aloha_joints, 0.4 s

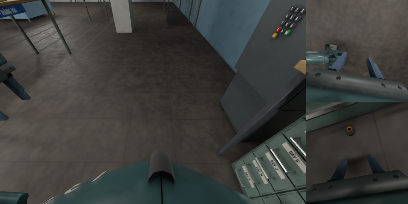R joints -13 25 -34 44 -9 -33 137, 98 -427 31, -1 -38 -93, -100 1 0, 60. L joints 89 88 -60 124 107 -115 -49, 299 381 718, 0 1 -100, 100 2 0, 60. Torso joints 14. Base. Head 3 46. Camera 110 4 944, 70 4 -72, 5 -100 0
[1.562, 1.534, -1.051, 2.164, 1.867, -1.999, -0.858, 0.55, -0.230, 0.436, -0.594, 0.768, -0.154, -0.580, 2.382, 0.55, 0.014, 0.000, 0.000, 0.000, 0.052, 0.798]

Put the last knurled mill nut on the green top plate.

[1.562, 1.534, -1.052, 2.164, 1.867, -1.999, -0.858, 0.55, -0.231, 0.436, -0.593, 0.769, -0.155, -0.580, 2.383, 0.55, 0.014, 0.000, -0.028, 0.012, 0.051, 0.798]
